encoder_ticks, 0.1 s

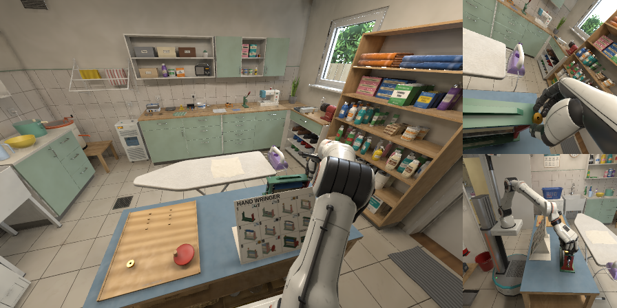R joints 43 35 76 -1 37 -23, 646 -489 205, -1 0 -100, 82 -57 -1, 29, tips 22 41 177, 35 92 178, 6 90 178, -14 60 88, -31 58 79. Torso joints 587. Base. Camera 30 135 816, 83 -18 -53, -21 -98 0
2534,2451,2915,2035,2472,1786,29,22,41,177,35,92,178,6,90,178,-14,60,88,-31,58,79,587,0,0,2048

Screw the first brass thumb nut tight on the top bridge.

2534,2451,2915,2035,2472,1786,25,11,44,176,42,83,177,17,93,177,-14,60,89,-31,58,79,587,0,0,2048
